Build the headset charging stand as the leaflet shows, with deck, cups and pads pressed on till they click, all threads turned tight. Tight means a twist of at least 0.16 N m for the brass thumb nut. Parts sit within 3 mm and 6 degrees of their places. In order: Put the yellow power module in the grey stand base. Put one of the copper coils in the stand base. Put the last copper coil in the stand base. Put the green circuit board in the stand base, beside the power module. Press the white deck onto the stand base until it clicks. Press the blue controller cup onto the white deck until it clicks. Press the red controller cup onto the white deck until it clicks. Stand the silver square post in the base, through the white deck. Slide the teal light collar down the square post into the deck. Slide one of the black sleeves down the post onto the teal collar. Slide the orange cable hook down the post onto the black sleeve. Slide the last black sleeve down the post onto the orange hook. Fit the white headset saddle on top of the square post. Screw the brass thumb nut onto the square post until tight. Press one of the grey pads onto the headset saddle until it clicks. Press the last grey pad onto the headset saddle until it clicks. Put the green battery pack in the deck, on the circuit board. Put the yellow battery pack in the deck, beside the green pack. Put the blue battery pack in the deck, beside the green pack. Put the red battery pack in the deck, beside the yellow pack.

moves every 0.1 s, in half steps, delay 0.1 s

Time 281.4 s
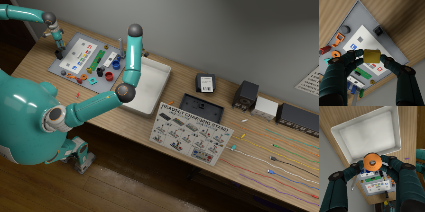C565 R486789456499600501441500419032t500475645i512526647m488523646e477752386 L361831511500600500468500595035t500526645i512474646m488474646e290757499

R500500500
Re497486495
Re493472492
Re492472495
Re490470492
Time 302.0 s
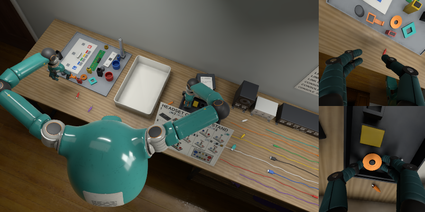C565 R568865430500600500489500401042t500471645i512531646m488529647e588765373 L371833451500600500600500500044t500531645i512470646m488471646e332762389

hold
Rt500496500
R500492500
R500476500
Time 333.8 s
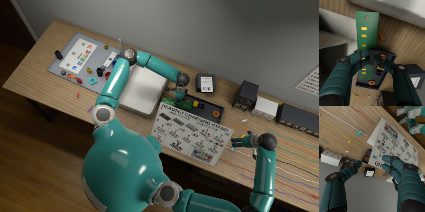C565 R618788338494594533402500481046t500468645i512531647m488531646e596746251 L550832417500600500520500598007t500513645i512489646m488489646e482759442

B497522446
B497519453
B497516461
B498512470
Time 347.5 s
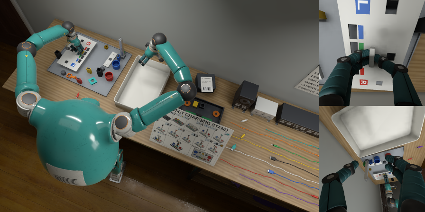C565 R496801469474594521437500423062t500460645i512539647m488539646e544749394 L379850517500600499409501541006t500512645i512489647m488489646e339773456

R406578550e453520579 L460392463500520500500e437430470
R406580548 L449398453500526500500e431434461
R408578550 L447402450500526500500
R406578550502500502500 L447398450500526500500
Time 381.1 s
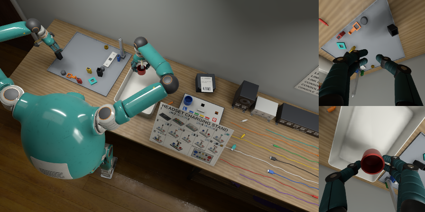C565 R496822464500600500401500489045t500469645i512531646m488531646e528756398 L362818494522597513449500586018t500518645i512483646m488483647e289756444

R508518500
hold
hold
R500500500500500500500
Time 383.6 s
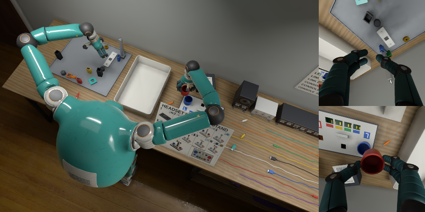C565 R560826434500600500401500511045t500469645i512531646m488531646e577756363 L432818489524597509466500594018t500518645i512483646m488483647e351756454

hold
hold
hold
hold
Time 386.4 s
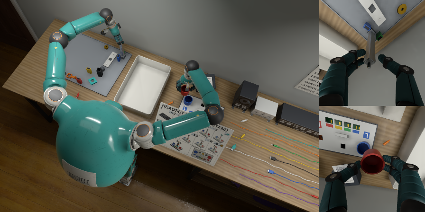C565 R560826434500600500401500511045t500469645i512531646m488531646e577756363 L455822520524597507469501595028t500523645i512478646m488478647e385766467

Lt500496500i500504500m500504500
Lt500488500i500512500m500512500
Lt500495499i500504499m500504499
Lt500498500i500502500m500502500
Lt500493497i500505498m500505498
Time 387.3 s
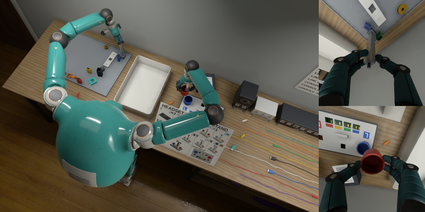C565 R560826434500600500401500511045t500469645i512531646m488531646e577756363 L455823520524597507469501595014t500515645i512484646m488485646e385766467

R522506491 L500480500
R546514482 L500460500
R574520470501500502500 L500436500
R595526462 L502416493501496502500e505452491
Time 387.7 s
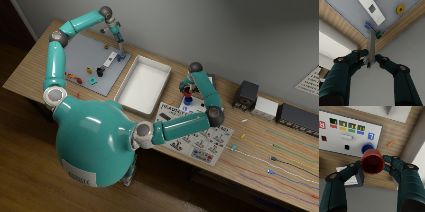C565 R569828430500600500401500511045t500469645i512531646m488531646e579758358 L455815520524597507469501595013t500515645i512484646m488485646e385762466

R608530457 L502406462501476502500
R612532456501500502500 L503410426499456503500
R613532455 L503422398499440503500
R613532455 L504430386500432500500
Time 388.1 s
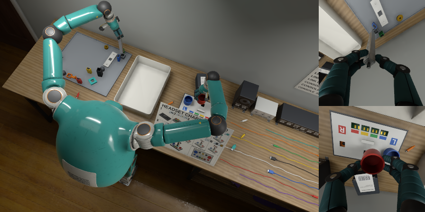C565 R593835421499600501401499512045t500469645i512531646m488531646e581760349 L455796506520597514443500582013t500515645i512484646m488485646e379749462

R609534459500500500500 L504440385500432500500
R597536464e503514507 L503450393499436498500
R565544474500500500500 L501484422499454498500
R532546487 L500518457499474498500
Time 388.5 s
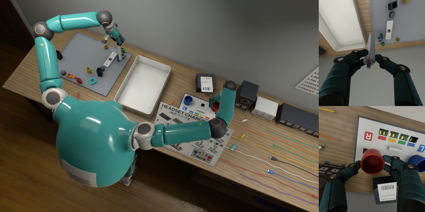C565 R614843413498600501401498512045t500469645i512531646m488531646e581764350 L456787484513597523413500550013t500515645i512484646m488485646e376739457

R509532496 L499524481499488498500
R503508501 L500508496500496500500
hold
L502500499498500501500
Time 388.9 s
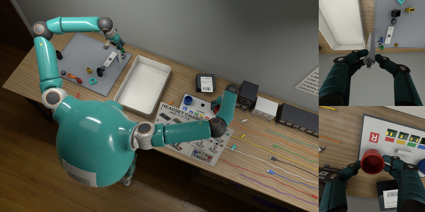C565 R615847412499600501401498512045t500469645i512531646m488531646e581766350 L455790482512597523411500545013t500515645i512484646m488485646e376739458

hold
R500502500 L500500500
R504508499
R505514496
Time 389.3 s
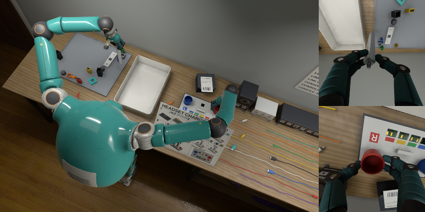C565 R615848412499600501401499512045t500469645i512531646m488531646e581766350 L456790482512597523411500545013t500515645i512484646m488485646e376739458

R505516496
R502516499
hold
hold
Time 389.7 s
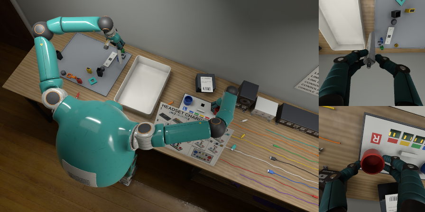C565 R616851412499600501401499512045t500469645i512531646m488531646e582767351 L456790482512597523411500545013t500515645i512484646m488485646e376739458

R500500500
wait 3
R502504499
R502510499
R500516500
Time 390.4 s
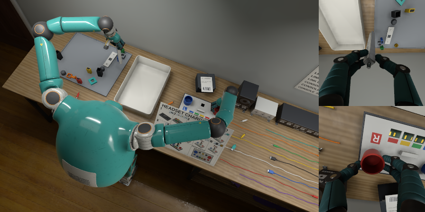C565 R616851412499600501401499512045t500469645i512531646m488531646e582768351 L456790482512597523411500545013t500515645i512484646m488485646e376739458

R499512498
hold
hold
R500510500 Lt500481491i500517493m500515494
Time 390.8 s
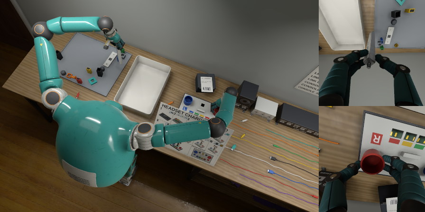C565 R616853412499600501401499512045t500469645i512531646m488531646e582768352 L455790482512597523411500545013t500515645i512484646m488485646e376739458

R500518500
R500524500
R500530500
hold
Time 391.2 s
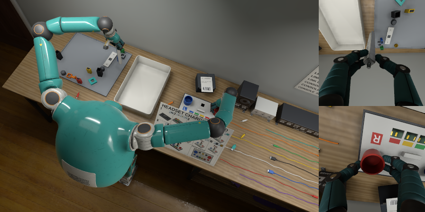C565 R616854412499600501401499512044t500470644i512531646m488531646e582769352 L455790482512597523411500545013t500515645i512484646m488485646e376739458

Rt500529489
hold
R500526500
R500524500
R500510500
R500496500
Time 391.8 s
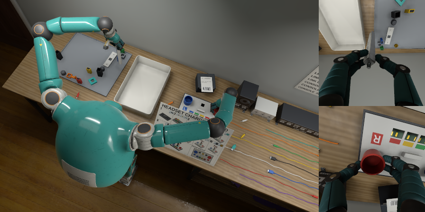C565 R616854411499600501401499512044t500470644i512532646m488531645e582769352 L455790482512597523411500545013t500515645i512484646m488485646e376739458

R501494502
hold
hold
hold
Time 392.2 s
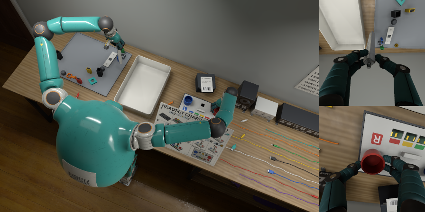C565 R616853411499600501401498512045t500470644i512532646m488531646e582768352 L456790482512597523411500545013t500515645i512484646m488485646e376739458

R500498500t500522494i500481496m500482496
Rt500508498i500493499m500494499
R498482501500498500500t500499500i500501500m500501500
R495462504500496500500t500498500i500502500m500502500
R480442510500488500500t500498500i500503500m500503500
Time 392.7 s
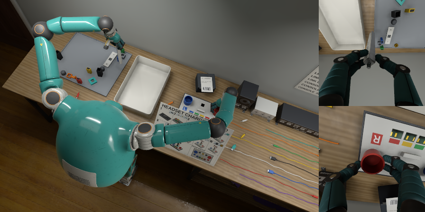C565 R616851412499600501401498511048t500467645i512533647m488532646e582767350 L456790482512597523411500545013t500515645i512484646m488485646e376739458

R458438514500478500500t500495500i500505500m500505500
R434432524500464500500t500494500m500505500
R414428534498452501500t500495501 L500500500
R405426538497446499500
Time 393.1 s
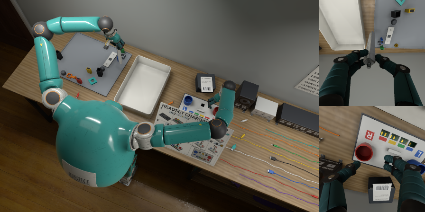C565 R605836416499600501401499490057t500463645i512537647m488537646e581761348 L456790482512597523411500545013t500515645i512484646m488485646e376739458

R403428538499446498500
R403428536498448501500e493474520
R403426536499446503500e491472532
R403426538499446503500
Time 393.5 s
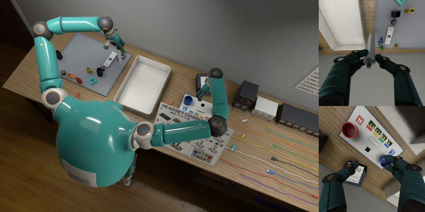C565 R584820424500600500412500452060t500461646i512538647m488538646e579755352 L456790482512597523411500545013t500515645i512484646m488485646e376739458

R403428538498446501500
R404426540498446501500
R403426538498448501500
R403428538498448501500
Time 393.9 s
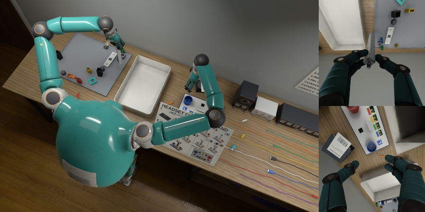C565 R563804433500600499439499421060t500461646i512538647m488538646e576751362 L456790482512597523411500545013t500515645i512484646m488485646e376739458

R403428538498446501500
R407430537499448503500
R414440534501454502500e463472560
R439478524500466500500e473482541 Le497496497
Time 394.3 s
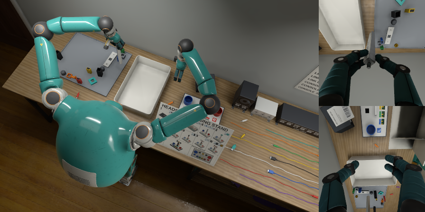C565 R542789441500600499474499403060t500461646i512538647m488538646e569745376 L455790482512597523411500545013t500515645i512484646m488485646e376739458

R465514514500480500500
R485520506501492502500
hold
R500502500500500500500
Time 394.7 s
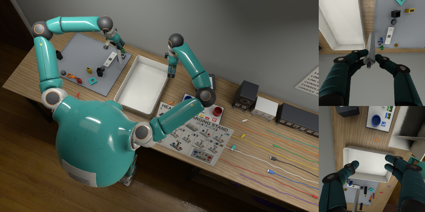C565 R535790444500600499487499401060t500461646i512538647m488538646e567745379 L456790482512597523411500545013t500515645i512484646m488485646e376739457

hold
hold
B499498494
B499495483
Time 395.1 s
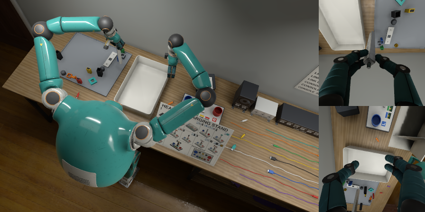C565 R535790444500600499487499401060t500461646i512538647m488538646e568745379 L456790482512597523411500545013t500515645i512484646m488485646e377739458

B498492469
B496489457
B495486447
B495484439
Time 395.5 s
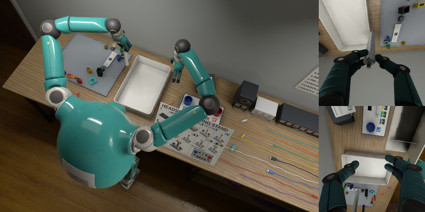C565 R547790431500600498477499403060t500461646i512538647m488538646e573745360 L472790477514597521416500554013t500515645i512484646m488485646e393739462

B494482433
B493480427
B493480424
L499498498502500499500 B492479422
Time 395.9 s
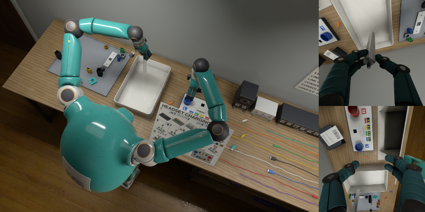C565 R567790402500600499457499410060t500461646i512538647m488538646e578745326 L503790463518597518429500570013t500515645i512484646m488485646e424739463

B492480423
Li500518492 B493481427
B494482433
B495484440
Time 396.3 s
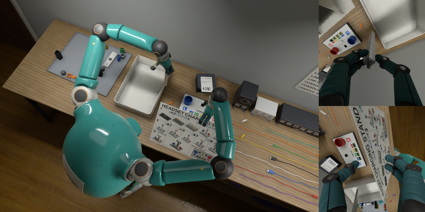C565 R582790365499600499438499422060t500461646i512538647m488538646e576745290 L533790439522597514446500584013t500515645i512484646m488485646e455739458

B496486448
B496489459
B497493471
B499496483
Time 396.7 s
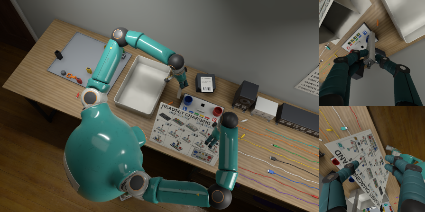C565 R587790341499600499427499431060t500461646i512538647m488538646e570745270 L549790421524597511459500591013t500515645i512484646m488485646e472739452

hold
R501500503
hold
hold
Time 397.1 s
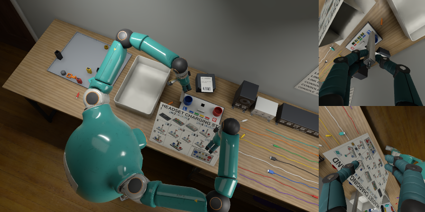C565 R587790339499600499426499433060t500461646i512538647m488538646e570745269 L551790420524597510461500592013t500515645i512484646m488485646e474739452

L499498497
hold
hold
hold
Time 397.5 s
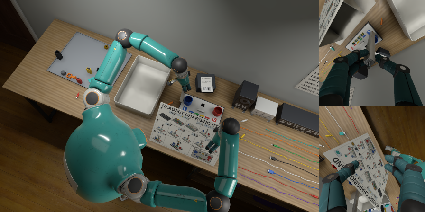C565 R587790338499600499426499433060t500461646i512538647m488538646e570745269 L551790419524597510461500592013t500515645i512484646m488485646e474739452

L521506502
L548516508500502500500
L575526513499502502500
L595530517497502501500
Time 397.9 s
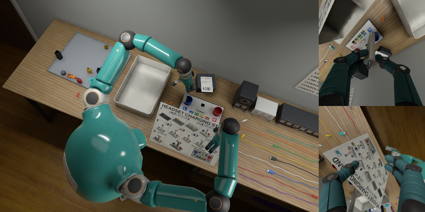C565 R587790338499600499426499433060t500461646i512538647m488538646e570745269 L560793421523597509461500592013t500515645i512484646m488485646e481741449

L609534517497504501500
L610538518
L607540516500504500500
L596540515
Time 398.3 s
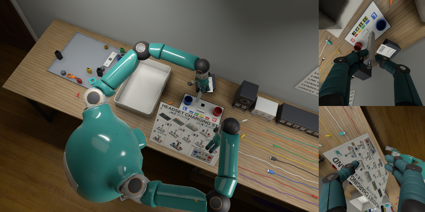C565 R587790338499600499426499433060t500461646i512538647m488538646e570745269 L583801425522597507464502593013t500515645i512484646m488485646e499750438

L564546512
L531546505501502498500
L510530503
hold
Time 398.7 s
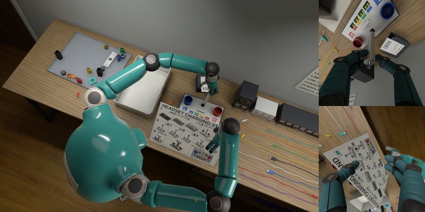C565 R587790338499600499426499433060t500461646i512538647m488538646e570745269 L593809426522597506465502594013t500515645i512484646m488485646e506757432

hold
hold
L494508499498498499500
L488518501496498500500
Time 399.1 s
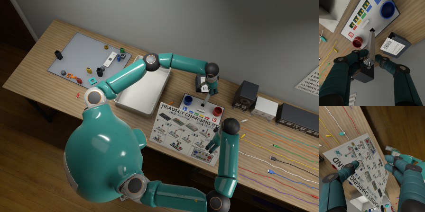C565 R587790338499600499426499433060t500461646i512538647m488538646e570745269 L592810426523597506465502594013t500515645i512484646m488485646e505757432

L492522502
L497518501
L501512498
hold
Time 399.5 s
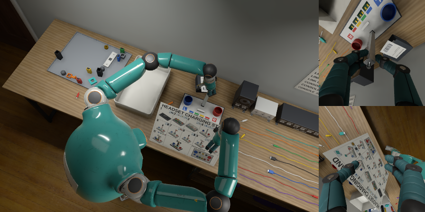C565 R587790338499600499426499433060t500461646i512538647m488538646e570745269 L591814426522597505464503593013t500515645i512484646m488485646e505759434

hold
hold
L497500501
L495504502
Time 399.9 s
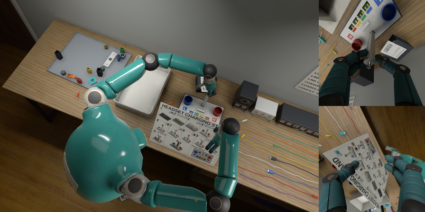C565 R587790338499600499426499433060t500461646i512538647m488538646e570745269 L591814426523597505464503593013t500515645i512484646m488485646e505759434

L497510501
L500514500
L500510500
hold
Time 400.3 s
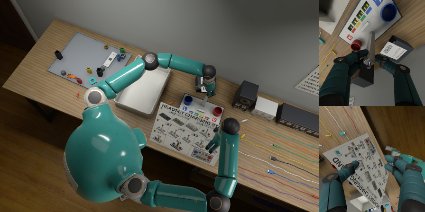C565 R587790338499600499426499433060t500461646i512538647m488538646e570745269 L591817426523597505464503593013t500515645i512484646m488485646e504760435

hold
L500510500
L500522500
L500524500
L500516500
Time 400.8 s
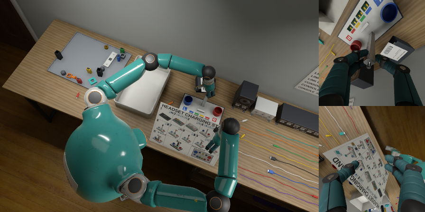C565 R587790338499600499426499433060t500461646i512538647m488538646e570745269 L591820426522597505464503593013t500515645i512484646m488485646e504762435

L500508500
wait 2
L500500500t500486494i500514494m500511496
Lt500495498i500505498m500504499
Lt500501500i500499500m500499500
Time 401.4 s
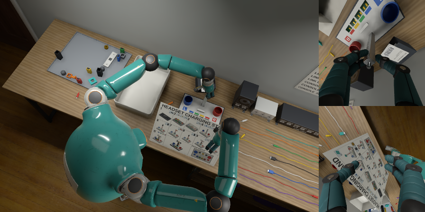C565 R587790338499600499426499433060t500461646i512538647m488538646e570745269 L591822426523597505464503593014t500516645i512484646m488485646e504762435

Lt500502500i500498500m500498500
Lt500503500i500497500m500497500
Lt500504500i500496500m500496500
hold
